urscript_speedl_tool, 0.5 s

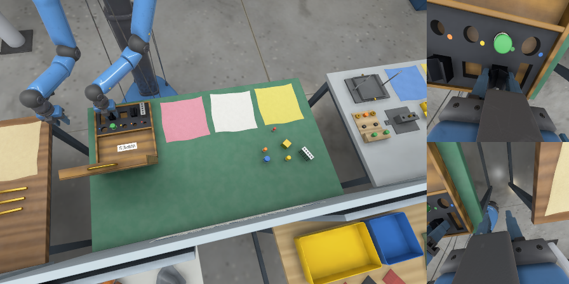R -676 1054 466, 0 100 0, -98 0 -21, 35. L -476 1125 547, 0 100 0, -98 0 -21, 40. Base. Camera 1166, 7 94 34, 100 -7 0

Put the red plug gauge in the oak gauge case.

speedl(in_tool([0.000, 0.000, 0.000, 0.00, 0.00, 0.00]), a=5) # right
rq_move(160) # right
speedl(in_tool([0.001, 0.001, -0.021, 0.00, 0.00, 0.00]), a=5) # left
rq_move(142) # left
set_base([0.000, 0.000, 0.000])
